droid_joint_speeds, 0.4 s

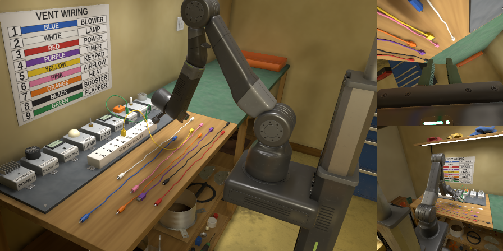R joints 0 49 112 -76 57 6, 478 -200 115, -2 -82 -58, 87 -30 39, 23. Torso joints 503. Base. Camera -54 988 695, 35 -83 -43, -90 -42 7

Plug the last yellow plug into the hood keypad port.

[0.17, 0.15, 0.14, -0.53, -0.10, -0.28, 0.79, 0.000, 0.000, 0.000, 0.000]
